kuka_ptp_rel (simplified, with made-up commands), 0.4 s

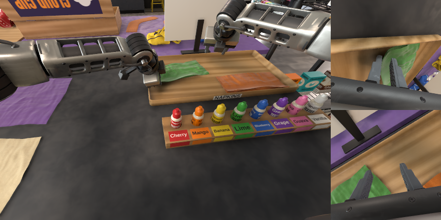R joints 92 40 -92 73 -122 68 -119, 667 -298 93, 60 -22 -77, -34 -94 0, 58. L joints 89 12 -98 79 -115 57 -18, 581 -47 32, 51 -26 -82, 85 -1 53, 18. Torso joints 295. Base. Head -8 48. Camera 118 -11 367, 66 -9 -74, -14 -99 0

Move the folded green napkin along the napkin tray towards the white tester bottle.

L: PTP_REL {A1 1.50, A2 1.55, A3 0.63, A4 3.42, A5 0.43, A6 1.77, A7 1.24}
L: GRIP(21.0)
